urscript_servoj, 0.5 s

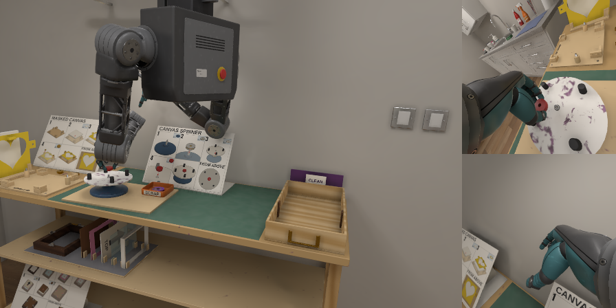R joints 13 21 -22 131 -23 -100 79, 522 -248 388, 52 5 -85, 50 -83 25, 49, tips 15 3 125, 14 90 125, 6 44 74, -10 40 66. L joints 13 -2 -50 90 -28 -113 103, 419 30 130, 0 1 -100, -46 -89 0, 22, tips 15 -29 124, 24 -67 125, 6 -66 124, -10 -43 56. Torso joints 607. Base. Camera -767 862 533, 55 -81 -23, -82 -57 5
servoj([0.2287, 0.3640, -0.3778, 2.2947, -0.3997, -1.7497, 1.3871]) # right
rq_move(125) # right
set_thumb([0.015, 0.003, 0.125]) # right
set_index([0.014, 0.090, 0.125]) # right
set_middle([0.006, 0.044, 0.074]) # right
set_ring([-0.010, 0.040, 0.066]) # right
servoj([0.2340, -0.0346, -0.8737, 1.5789, -0.4812, -1.9723, 1.7965]) # left
rq_move(196) # left
set_thumb([0.015, -0.029, 0.124]) # left
set_index([0.024, -0.067, 0.125]) # left
set_middle([0.006, -0.066, 0.124]) # left
set_ring([-0.010, -0.043, 0.056]) # left
set_torso([0.607])
set_base([0.000, 0.000, 0.0000])

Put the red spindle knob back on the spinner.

servoj([0.2278, 0.3641, -0.3774, 2.2940, -0.3988, -1.7481, 1.3877]) # right
set_index([0.015, 0.091, 0.125]) # right
servoj([0.2987, -0.0274, -0.9052, 1.5253, -0.4124, -1.9621, 1.8419]) # left
rq_move(236) # left
set_thumb([0.017, -0.047, 0.119]) # left
set_index([0.022, -0.057, 0.122]) # left
set_middle([0.006, -0.058, 0.122]) # left
set_base([0.000, 0.000, 0.0001])
